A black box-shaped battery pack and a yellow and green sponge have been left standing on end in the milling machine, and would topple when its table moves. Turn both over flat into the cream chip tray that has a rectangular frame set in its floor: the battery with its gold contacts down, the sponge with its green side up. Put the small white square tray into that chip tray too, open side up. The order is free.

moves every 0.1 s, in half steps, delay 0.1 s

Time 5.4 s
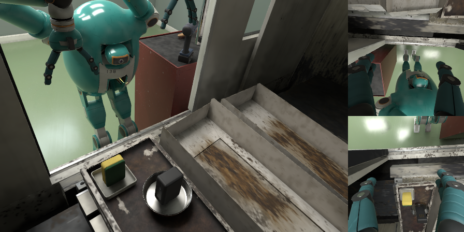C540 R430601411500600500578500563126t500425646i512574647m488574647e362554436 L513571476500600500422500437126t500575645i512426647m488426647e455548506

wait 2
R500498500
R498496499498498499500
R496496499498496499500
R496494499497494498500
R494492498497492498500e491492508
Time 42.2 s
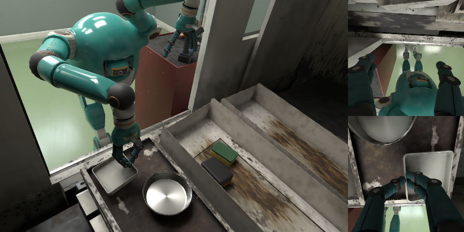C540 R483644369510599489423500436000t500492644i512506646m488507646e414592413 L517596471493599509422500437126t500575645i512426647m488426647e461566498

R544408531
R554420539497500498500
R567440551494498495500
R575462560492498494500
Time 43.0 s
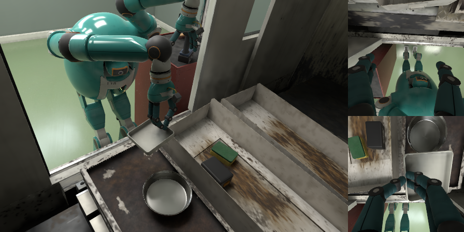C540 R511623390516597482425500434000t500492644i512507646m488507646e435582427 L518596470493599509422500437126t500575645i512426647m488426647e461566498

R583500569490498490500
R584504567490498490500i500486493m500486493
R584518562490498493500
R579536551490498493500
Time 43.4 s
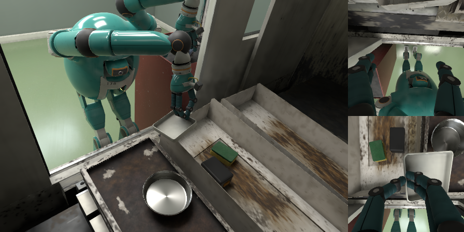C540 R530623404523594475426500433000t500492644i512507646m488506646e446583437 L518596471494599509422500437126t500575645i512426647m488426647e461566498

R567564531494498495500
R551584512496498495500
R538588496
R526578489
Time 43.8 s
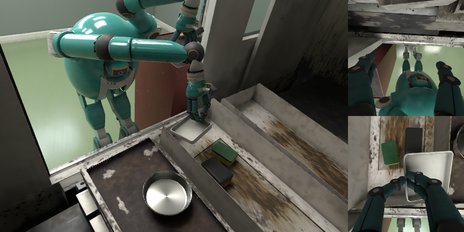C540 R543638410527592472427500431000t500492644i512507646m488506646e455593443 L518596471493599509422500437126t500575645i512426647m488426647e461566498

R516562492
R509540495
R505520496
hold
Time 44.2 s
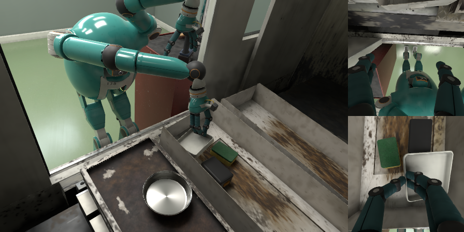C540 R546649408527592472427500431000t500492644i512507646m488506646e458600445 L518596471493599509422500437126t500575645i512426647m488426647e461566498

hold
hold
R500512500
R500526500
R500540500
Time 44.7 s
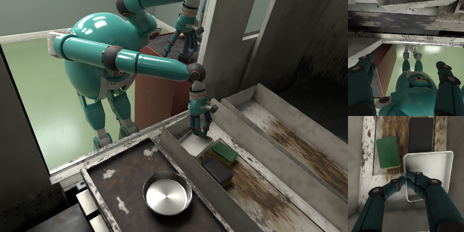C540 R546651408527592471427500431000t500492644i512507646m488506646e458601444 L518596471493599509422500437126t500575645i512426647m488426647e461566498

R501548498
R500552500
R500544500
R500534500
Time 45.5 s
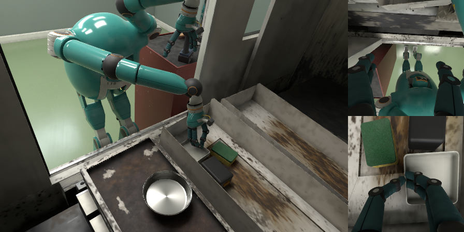C540 R546665408527592471427500431000t500491645i512506646m488505645e458607442 L518596471493599508422500437126t500575645i512426647m488426647e461566498

R502506501500500500500i500487494m500489495
hold
hold
Rt500514493i500490496m500491497
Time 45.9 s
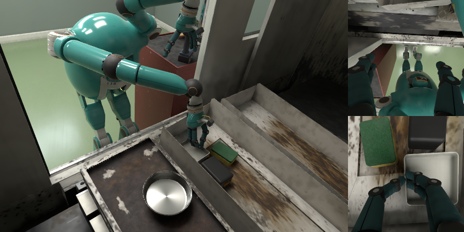C540 R546665408527592472427500431000t500491645i512506646m488505644e458607443 L518596471493599509422500437126t500575645i512426647m488426647e461566498

Rt500505498i500497499m500497499
Rt500499500i500501500m500501500
Rt500498500i500502500m500502500
Rt500497499i500503499m500503500
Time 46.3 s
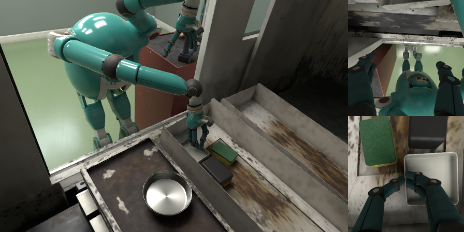C540 R546666408527592472427500431000t500489646i512507647m488506644e458608442 L518596471493599509422500437126t500575645i512426647m488426647e461566498

Rt500496499i500504499m500504500
Rt500492500i500510500m500512501
Ri500510501m500514502
Rm500515503
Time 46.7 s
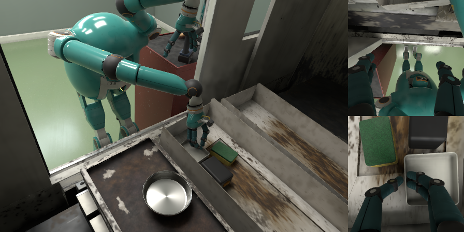C540 R547666408527592472427500431013t500483645i512514646m488513644e458608442 L518596471493599509422500437126t500575645i512426647m488426647e461566498

Rm500512502
Rt500499500m500510502
Rm500508502
hold
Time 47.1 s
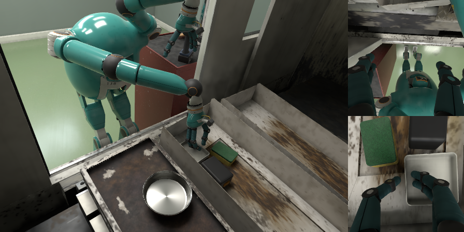C540 R547665408527592471427500431024t500480645i512519647m488523646e458607442 L518596471493599509422500437126t500575645i512426647m488426647e461566498

Rm500505502
Rm500504502
R498502499t500495500i500506500m500509502
R498488499t500486500i500514500m500518501
R498472499t500479500i500521500m500529499
R499448502t500475500i500526500m500527498
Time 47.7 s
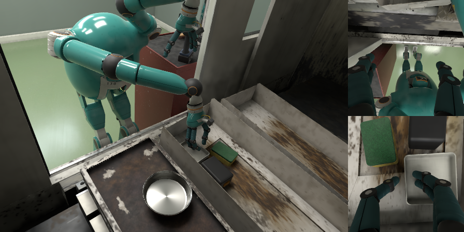C540 R546664408527592471427500431043t500471646i512527647m488535648e458606442 L518596471493599509422500437126t500575645i512426647m488426647e461566498

R496432505t500478500i500522500m500516499
R494416508m500505500
R491410511i500507499
R484406511
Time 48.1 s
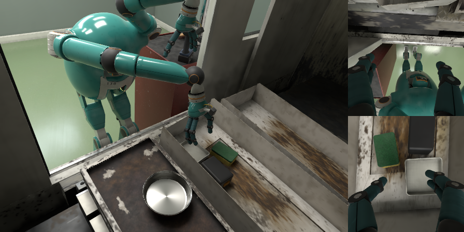C540 R545648409527592471427500431089t500447646i512551647m488554647e456597443 L518596471493599509422500437126t500575645i512426647m488426647e461566498

R478406509500502500500m500499500
R464410500498506499500
R452420493497508498500
R445438486497508498500
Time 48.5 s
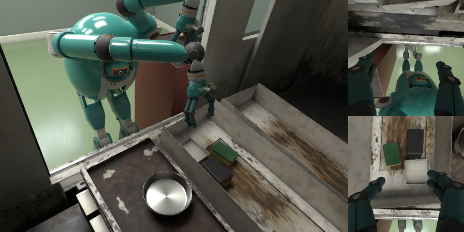C540 R540628410527591470425500433090t500446646i512553646m488553647e449584439 L518596471493599509422500437126t500575645i512426647m488426647e461566498

R447454484497508498500
R458470486497508498500
R473480489
R488492496500502500500
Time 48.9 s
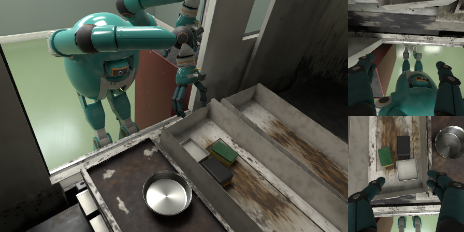C540 R530619407527590466422500438090t500446646i512553646m488553647e439578433 L517596471493599509422500437126t500575645i512426647m488426647e461566498

R496498499
hold
hold
hold
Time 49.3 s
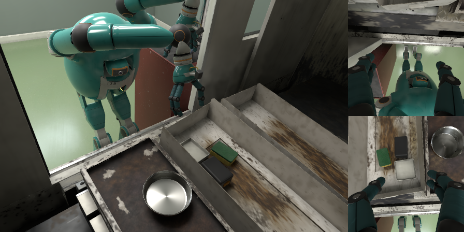C540 R528619407527590465421500438090t500446646i512553646m488553647e439578432 L518596471493599509422500437126t500575645i512426647m488426647e461566498

hold
hold
hold
hold
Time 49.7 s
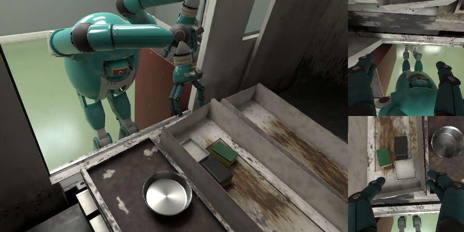C540 R528619407527590466421500438090t500446646i512553646m488553647e439578432 L518596471493599509422500437126t500575645i512426647m488426647e461566498

hold
hold
hold
hold
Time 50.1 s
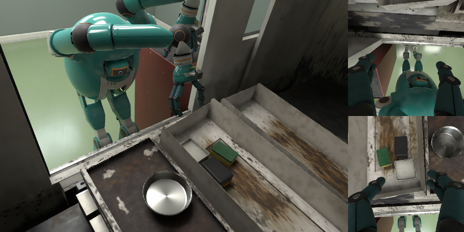C540 R528619407527590466421500438090t500446646i512553646m488553647e439578432 L518596471493599509422500437126t500575645i512426647m488426647e461566498

done
